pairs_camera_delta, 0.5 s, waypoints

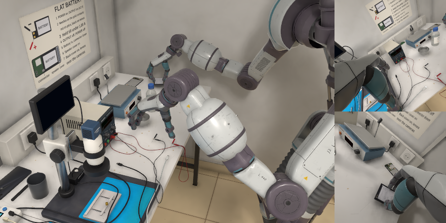R -49 -196 1868, 0 85 53, -100 0 0, 41, tips 21 30 152, 30 89 154, 6 93 154. L -49 60 1118, 1 81 58, 90 25 -37, 119, tips 21 14 152, 30 -130 154, 6 -130 154. Base. Camera 872, 0 -85 -53

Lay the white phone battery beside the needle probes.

R: position x=+2 y=-32 z=-24 rotation rx=+0.0 ry=-4.2 rz=-2.7 grip=-15 thumb thumb_x=+2 thumb_y=+16 thumb_z=-4 index index_x=+0 index_y=-10 index_z=-2 middle middle_x=+0 middle_y=-7 middle_z=-2 | L: position x=+0 y=+0 z=+0 thumb thumb_x=+0 thumb_y=+0 thumb_z=+0 | base forward=+0 left=+0 turn_left=+0.0
